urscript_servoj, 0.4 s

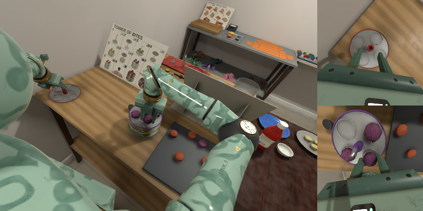R joints 102 26 -89 99 -125 112 33, 486 -83 123, 0 0 -100, 7 -100 0, 39. L joints 82 79 -82 117 78 -77 -98, 513 414 67, 49 13 -86, 24 -97 -1, 46. Torso joints 275. Base. Camera 98 -188 605, 70 13 -70, 34 -93 16
servoj([1.7740, 0.4501, -1.5464, 1.7358, -2.1797, 1.9537, 0.5742]) # right
rq_move(166) # right
servoj([1.4312, 1.3703, -1.4393, 2.0345, 1.3588, -1.3525, -1.7189]) # left
rq_move(149) # left
set_torso([0.275])
set_base([0.000, 0.000, 0.0000])

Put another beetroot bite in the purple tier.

servoj([1.7553, 0.4571, -1.5530, 1.7418, -2.1900, 1.9371, 0.5814]) # right
rq_move(169) # right
set_base([0.000, 0.000, 0.0003])
